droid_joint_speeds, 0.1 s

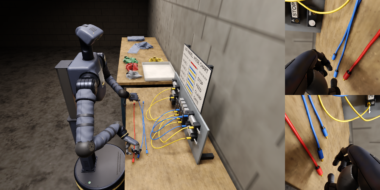R joints 1 57 -58 124 -22 -92 58, 326 -356 47, -3 -65 -76, 100 -5 0, 10, tips 18 29 107, 17 65 108, 6 43 74, -10 40 66, -21 39 60. L joints 1 43 -54 121 -28 -93 45, 355 284 47, 3 64 -76, -100 4 0, 10, tips 17 -29 107, 17 -65 108, 6 -44 74, -10 -40 66, -21 -39 59. Torso joints 784. Base. Camera 320 -1067 989, 7 84 -54, 100 -7 1

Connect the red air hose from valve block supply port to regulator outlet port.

[0.12, -0.16, -0.20, -0.42, -0.06, -0.01, 0.19, 0.97, 0.000, 0.000, 0.000, 0.000, 0.000, 0.000, 0.000, 0.000, 0.000, 0.000, 0.000, 0.000, 0.000, 0.000, 0.000, -0.04, -0.09, -0.12, -0.36, -0.22, 0.17, 0.13, 0.89, 0.000, 0.000, 0.000, 0.000, 0.000, 0.000, 0.000, 0.000, 0.000, 0.000, 0.000, 0.000, 0.000, 0.000, 0.000, -0.004, 0.000, 0.000, 0.00]
